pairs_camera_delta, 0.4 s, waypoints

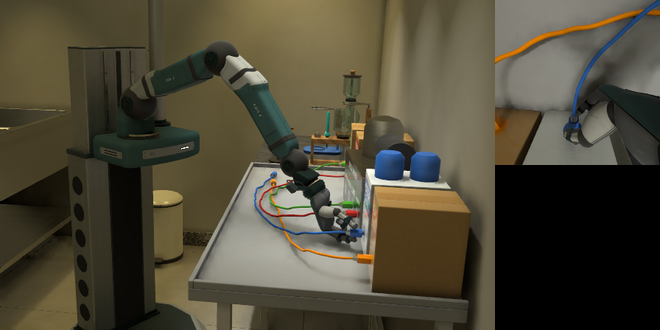R 265 169 1371, 71 34 -62, 4 85 52, 15, tips 16 26 124, 16 67 125, 7 44 70. Base. Camera 540, 2 -97 -24

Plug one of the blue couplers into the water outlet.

position x=-17 y=-1 z=+3 rotation rx=+0.1 ry=-0.1 rz=+1.0 grip=-1 thumb thumb_x=-1 thumb_y=+0 thumb_z=+0 index index_x=+0 index_y=+0 index_z=+0 middle middle_x=-1 middle_y=-1 middle_z=+4 | base forward=+0 left=+0 turn_left=+0.0
